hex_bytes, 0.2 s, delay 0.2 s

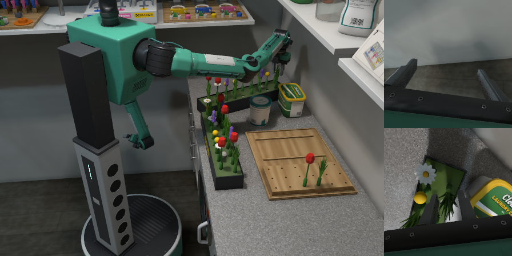R 449 869 1805, 6 99 10, 82 1 -58, 35. L -396 1353 1865, -54 44 72, 75 64 16, 110. Base. Camera 1939, -1 56 83, 100 2 0

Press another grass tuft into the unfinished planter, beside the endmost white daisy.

7F98067FE7F7804801943800800800800800800000800800800
